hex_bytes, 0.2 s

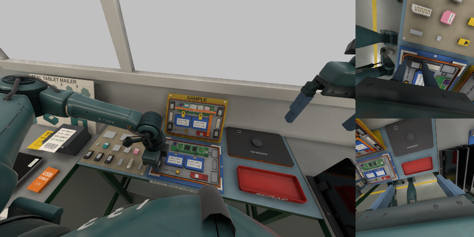R 324 208 214, 0 100 0, 98 0 -21, 110. L -77 474 253, -1 100 0, 20 0 98, 39. Base. Head 12 43. Camera 1266, 0 69 73, 100 0 0

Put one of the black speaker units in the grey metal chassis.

80080080080080080000080080184380080080EADE800800800800800
